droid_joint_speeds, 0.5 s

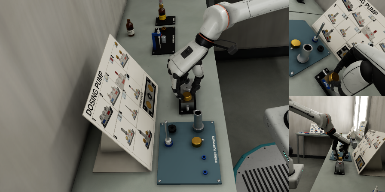R joints 24 -16 127 19 49 -68, 497 -90 66, 1 -1 -100, 98 21 1, 12, tips 19 42 176, 22 88 178, 9 64 88, -15 61 79, -31 60 72. Torso joints 353. Camera 636 726 793, 1 -76 -65, -99 10 -14

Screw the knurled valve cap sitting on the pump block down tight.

[0.00, 0.00, 0.00, 0.00, 0.00, 0.00, 0.88, -0.024, -0.071, 0.023, -0.010, 0.064, 0.021, 0.000, 0.000, 0.000, 0.000, 0.000, 0.000, 0.000, 0.000, 0.000, 0.000]
